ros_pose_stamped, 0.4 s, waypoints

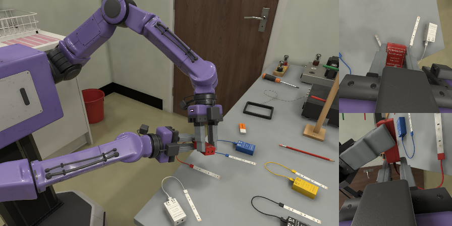R 583 306 91, 46 85 -26, 6 -32 -94, 20. L 638 294 107, 37 -45 -82, -47 -85 26, 34. Camera 840 -197 558, -48 69 -54, 82 57 1
right_pose: {position: {x: 0.5834, y: 0.3063, z: 0.0905}, orientation: {x: -0.786, y: 0.114, z: -0.213, w: 0.570}}
right_gripper: {position: 0.0201}
left_pose: {position: {x: 0.6382, y: 0.2936, z: 0.1065}, orientation: {x: 0.931, y: -0.202, z: 0.237, w: 0.189}}
left_gripper: {position: 0.0340}

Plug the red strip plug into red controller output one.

right_pose: {position: {x: 0.5838, y: 0.3061, z: 0.0900}, orientation: {x: -0.785, y: 0.114, z: -0.213, w: 0.570}}
right_gripper: {position: 0.0001}
left_pose: {position: {x: 0.6383, y: 0.2925, z: 0.1076}, orientation: {x: 0.932, y: -0.201, z: 0.237, w: 0.188}}
left_gripper: {position: 0.0002}
